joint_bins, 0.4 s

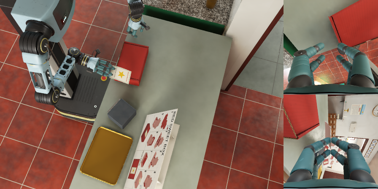R joints 8 35 -90 107 -69 -91 107, 334 -116 159, 97 -13 -20, 20 0 98, 0, tips 18 -6 131, 19 8 131, -19 6 131, -19 -7 131. L joints 52 45 -79 107 60 -83 125, 407 161 159, -1 0 -100, -44 -90 0, 32, tips 19 25 130, 19 -23 130, -19 -23 131, -19 23 131. Torso joints 885. Base. Camera 657 -760 1685, -8 34 -94, 97 23 0

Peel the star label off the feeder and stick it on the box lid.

134 69 135 74 136 124 119 0 128 128 128 128 128 128 128 128 128 128 128 128 127 107 131 104 123 127 155 56 128 127 128 128 128 128 128 128 128 128 128 128 127 128 128 128
